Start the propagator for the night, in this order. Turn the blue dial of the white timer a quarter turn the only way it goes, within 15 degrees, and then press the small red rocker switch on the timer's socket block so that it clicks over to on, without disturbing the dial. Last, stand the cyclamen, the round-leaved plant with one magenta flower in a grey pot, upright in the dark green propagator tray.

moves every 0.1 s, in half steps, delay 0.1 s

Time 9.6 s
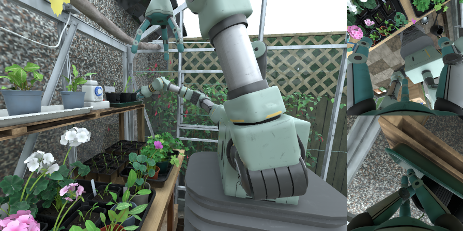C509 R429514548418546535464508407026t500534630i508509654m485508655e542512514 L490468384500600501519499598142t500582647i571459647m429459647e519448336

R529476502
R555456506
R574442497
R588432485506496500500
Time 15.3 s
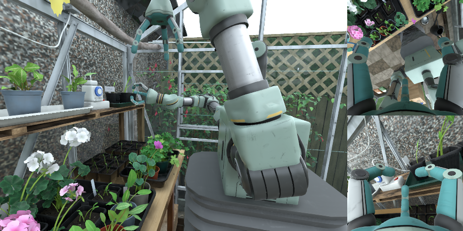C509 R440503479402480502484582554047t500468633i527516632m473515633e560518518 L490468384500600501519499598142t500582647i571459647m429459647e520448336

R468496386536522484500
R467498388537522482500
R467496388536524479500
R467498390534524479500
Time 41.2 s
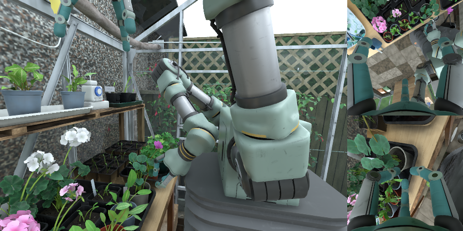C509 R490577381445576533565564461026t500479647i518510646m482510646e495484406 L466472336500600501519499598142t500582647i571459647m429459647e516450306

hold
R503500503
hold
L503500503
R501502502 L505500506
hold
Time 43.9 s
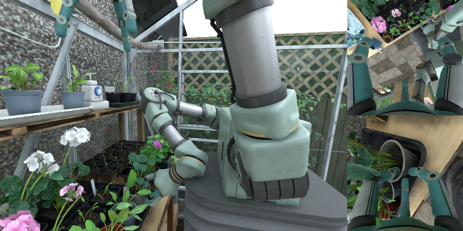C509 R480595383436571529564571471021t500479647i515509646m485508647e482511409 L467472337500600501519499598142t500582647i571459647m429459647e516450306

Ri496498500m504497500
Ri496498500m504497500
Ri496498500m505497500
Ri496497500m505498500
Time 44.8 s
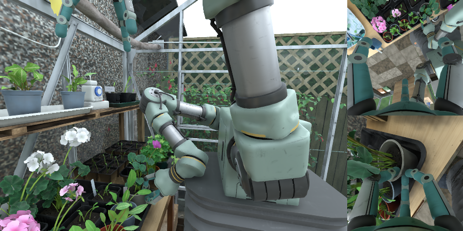C509 R480595383436571529564571471010t500479647i507504647m492505647e482511409 L467472337500600501519499598142t500582647i571459647m429459647e516450306

Rt500509496i491494493m511494493
R503498503t500509496i490494493m512494493
R503496503t500510496i489494493m512493492
R501494502t500510496i488494492m513493492
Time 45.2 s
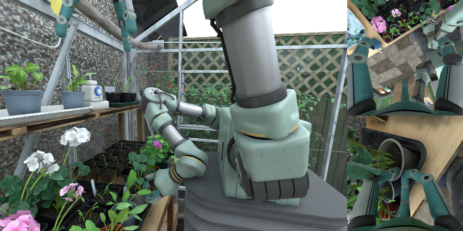C509 R480595383436571529565570471006t500481646i506503646m494503646e482511410 L467472337500600501519499598142t500582647i571459647m429459647e516450306

R501494502t500510496i487493492m514492491
R503492503499498502500t500511495i486492490m515492490
R506488508499494502500t500512495i485491490m516491489
R506486514499486502500t500512494i484491489m517491488
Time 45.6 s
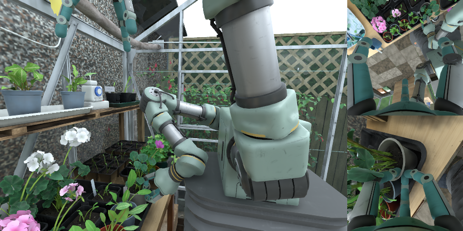C509 R480594383436571529565570470004t500482646i506503646m494503646e482510410 L467472337500600501519499598142t500582647i571459647m429459647e516450306

R507484519502482501500t500513494i483490488m518490488
R508486523502482501500t500514493i482490487m519490487
R508482521501484502500m520489486
R507480519501486502500
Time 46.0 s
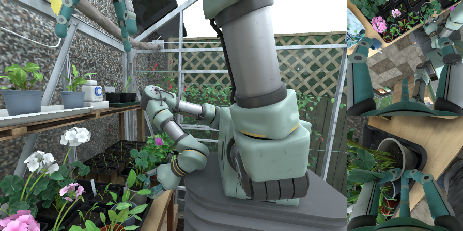C509 R481592386434571523567570476004t500483646i505503646m495502646e481508415 L467472337500600501519499598142t500582647i571459647m429459647e516450306

R506482514501490502500
hold
hold
hold
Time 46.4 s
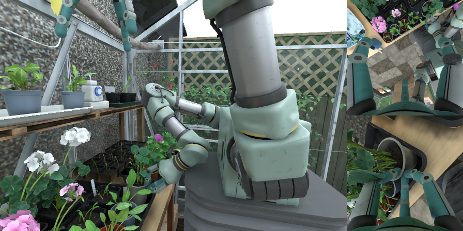C509 R481589388432571519568571481004t500483646i505502645m495502646e481506418 L467472337500600501519499598142t500582647i571459647m429459647e516450306

R503476503e501488504
R503450505e510464514
R503416505500502500500e523432526
R501394502500508500500
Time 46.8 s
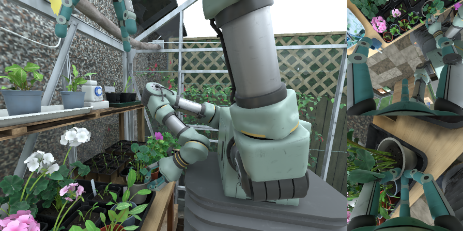C509 R481586388432571519568571481004t500483646i505502645m495502646e482504420 L467472337500600501519499598142t500582647i571459647m429459647e516450306

R501376498499514498500
R497370497499520498500e553398531
R492370506497522495500
R485376523499524498500
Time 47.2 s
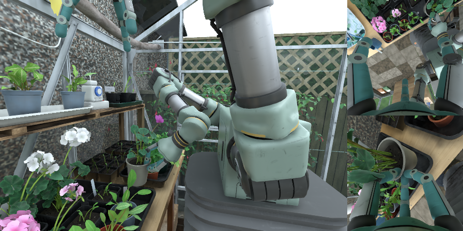C509 R481566388435572523568569476003t500483646i505502645m495502646e490487428 L467472337500600501519499598142t500582647i571459647m429459647e516450306

R472390550498520499500
R463408574499514502500
R453424592501510502500e527494602
R450434602503508503500e524508601
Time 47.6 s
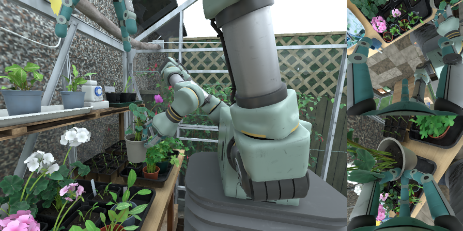C509 R477547395439574530566568467003t500483646i505502645m495502646e499476443 L467472337500600501519499598142t500582647i571459647m429459647e516450306

R449440606503506505500e525516597
R451440606503506505500
R457440608503506505500
R462440612503506505500
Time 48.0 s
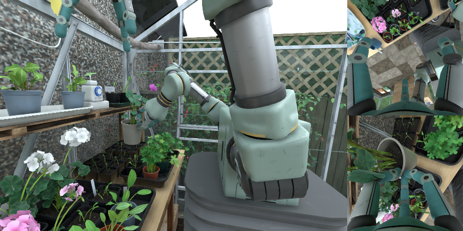C509 R467536412440573533564569465003t500483646i505502645m495502646e504479464 L467472337500600501519499598142t500582647i571459647m429459647e516450306

R471442615503506503500
R481444618501506502500
R493446619501506502500e547524571
R503448622501506502500
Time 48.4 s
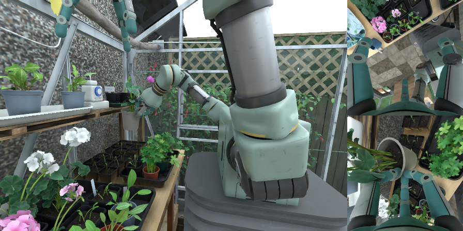C509 R461526432440572536562570463003t500483646i505502645m495502646e513484482 L467472337500600501519499598142t500582647i571459647m429459647e516450306

R513452623501506502500
R519452623500506500500
R528454621500506500500
R532454621500506500500
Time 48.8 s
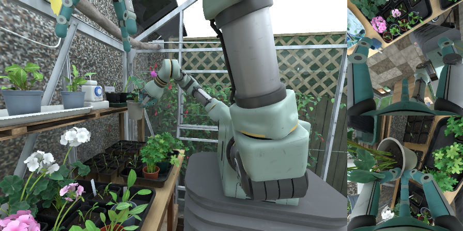C509 R462517453441572538560570461003t500483646i505502645m495502646e525490496 L467472337500600501519499598142t500582647i571459647m429459647e516450306

R534456621500506500500
R534458621500506500500
R534458621500506500500
R534458621500506500500
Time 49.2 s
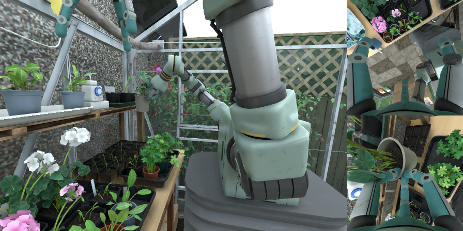C509 R468510474443573539560569458003t500483646i505502645m495502646e538496506 L467472337500600501519499598142t500582647i571459647m429459647e516450306

R534456621500506500500
R534456623501506498500
R529458624500506500500
R521460623500506500500e527500506
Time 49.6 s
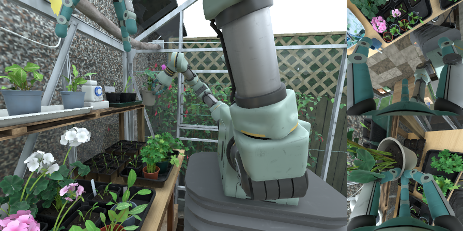C509 R473502494445573540559568456003t500483646i505502645m495502646e548501511 L467472337500600501519499598142t500582647i571459647m429459647e516450306

R506464625e512496502
R488466624502504501500
R464474619
R445480613502502501500
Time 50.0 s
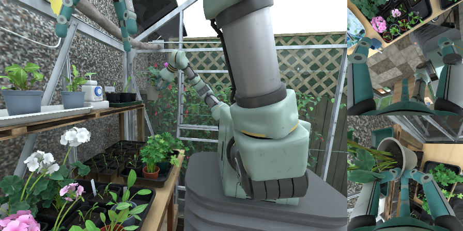C509 R475496516447574541558567454003t500483646i505502645m495502646e552503513 L467472337500600501519499598142t500582647i571459647m429459647e516450306

R427488603 L502500501
R422492591
R432496571
R448496553
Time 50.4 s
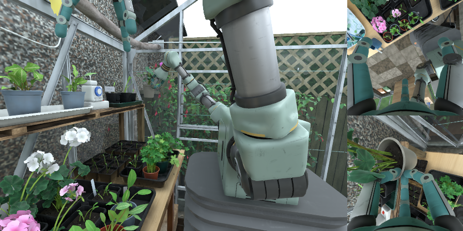C509 R464493534448575541558566453003t500483646i505502645m495502646e541503510 L467472337500600501519499598142t500582647i571459647m429459647e516450306

R470496531
hold
hold
hold
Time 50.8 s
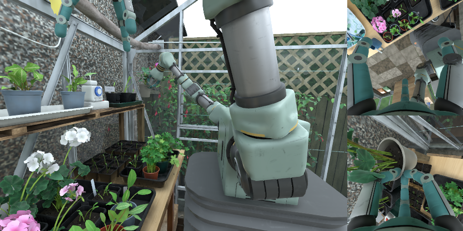C509 R457493541448575541558567453003t500483646i505502645m495502646e534502507 L467472337500600501519499598142t500582647i571459647m429459647e516450305

hold
R480504502500500500500
R455506503498500499500
R426510503496500499500
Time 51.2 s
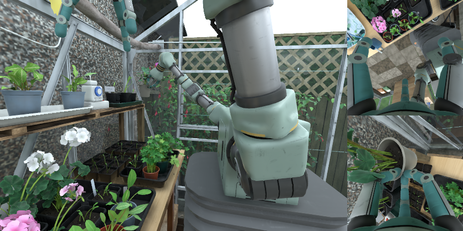C509 R456493541448574542558567454003t500483646i505502645m495502646e533502507 L467472337500600501519499598142t500582647i571459647m429459647e516450305

R411512502496500499500
R420522501
R440534498498500501500
R468542496
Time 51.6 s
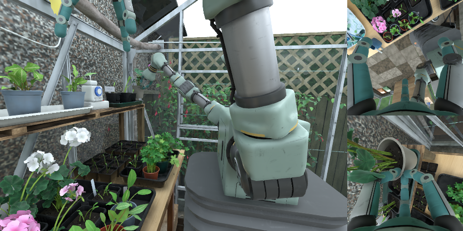C509 R443495541449576540559565452003t500483646i505502645m495502646e521498498 L467472337500600501519499598142t500582647i571459647m429459647e516450305

R486546498
R499540498
R501534498
R502520499
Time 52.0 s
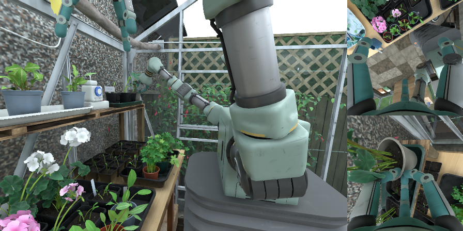C509 R438503540449576539559565451003t500483646i505502645m495502646e520503500 L467472337500600501519499598142t500582647i571459647m429459647e516450305

hold
hold
hold
R501506504501500498500t500511494i486493490m515493490
Rt500504498i495498497m505497497
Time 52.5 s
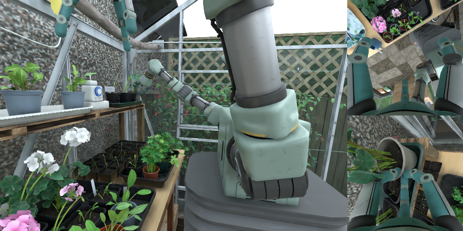C509 R438505540448576539558565451003t500482646i505502645m495501646e521506502 L467472337500600501519499598142t500582647i571459647m429459647e516450305

Rt500499500i501500500m499500500
Rt500498500i502502500m498502500
Rt500497500i503502500m498503500
Rt500497500i503503500m497503500
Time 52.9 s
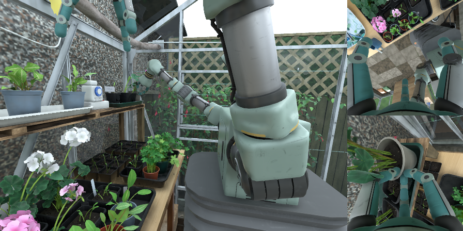C509 R438505540449576540559565452007t500480647i507502646m493501646e521505502 L467472337500600501519499598142t500582647i571459647m429459647e516450305

R501502502t500495500i510507501m490507501
Rt500494500i509507501m490507501
Rt500494500
Ri504503501m495504501
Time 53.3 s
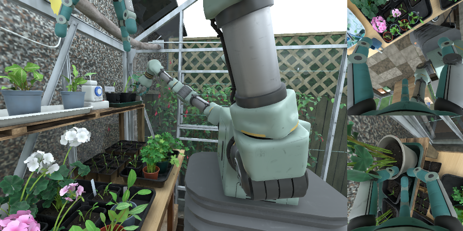C509 R438506540449576540559565452022t500474647i514507646m486507646e521506502 L467472337500600501519499598142t500582647i571459647m429459647e516450306

R501498502m497503500
R506486500
R514474494m499501500
R532468483t500501500
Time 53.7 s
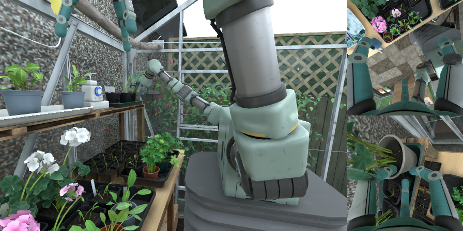C509 R438505540449576540559565452031t500471647i518510647m482511646e521505501 L467472337500600501519499598142t500582647i571459647m429459647e516450306

R555468471t500494500i507505500m493503500
R582468462t500495500i508505500m492504500e561492533
R605470459t500498500e578490538
R615470458498500499500t500502500
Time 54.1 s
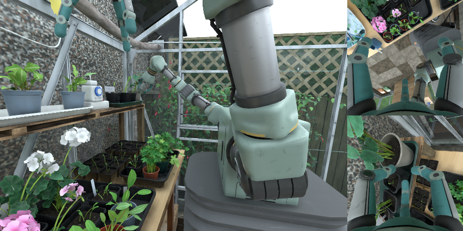C509 R446499535449576540559565452041t500467647i522513647m477513647e526504504 L467472337500600501519499598142t500582647i571459647m429459647e516450305

R613474459t500503500i502501500
R593480468 L503500503
R570486475
R541492487
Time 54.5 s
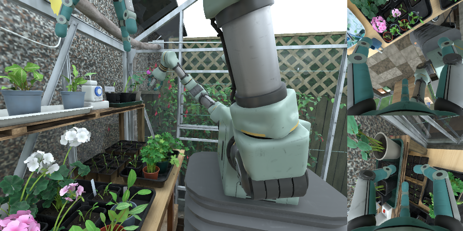C509 R464494527448576540558565452045t500469647i526515647m473515647e541503511 L467472337500600501519499598142t500582647i571459647m429459647e516450305

hold
hold
hold
hold
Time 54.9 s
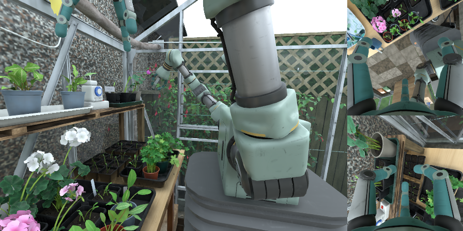C509 R469493525449576539559565451045t500470647i526515647m473515647e545503511 L467472337500600501519499598142t500582647i571459647m429459647e516450305

R503502503
hold
hold
hold
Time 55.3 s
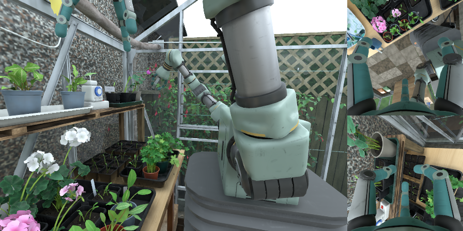C509 R469493525449576539559564451045t500470647i526515647m473515647e545503511 L467472337500600501519499598142t500582647i571459647m429459647e516450305

hold
hold
hold
hold
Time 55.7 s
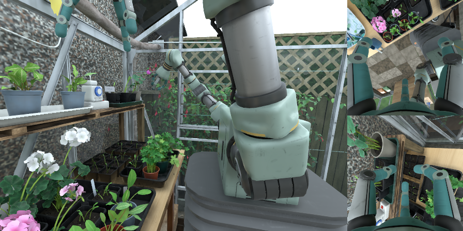C509 R469493525449576539559564451045t500470647i526515647m473515647e545503511 L467472337500600501519499598142t500582647i571459647m429459647e516450305

done
